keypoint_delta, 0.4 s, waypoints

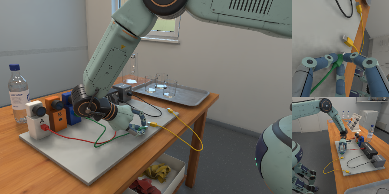R -2 355 637, 64 59 50, 77 -41 -49, 15, tips 0 -15 147, 13 7 147, -14 8 147. Base. Camera 389, 2 34 94, 100 -5 0

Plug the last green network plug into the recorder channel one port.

R500497500511494493488506507t500518489i480489486m523484482 B500500500
